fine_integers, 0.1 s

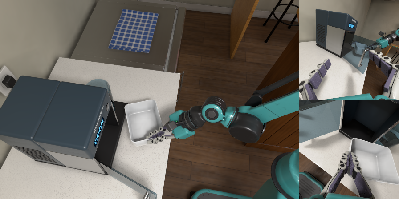R 535 -217 95, 70 24 -67, 40 -91 9, 2. L 551 87 148, 43 -90 -7, -80 -42 44, 116. Camera 475 65 855, 11 -50 -86, -98 -19 -2
53505,-21677,9473,-27269,-6319,-12315,187,55068,8704,14765,16861,-5859,11695,11600

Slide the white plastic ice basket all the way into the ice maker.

54355,-15164,9217,-27709,-5277,-12579,0,55058,8733,14762,16851,-5864,11705,11600
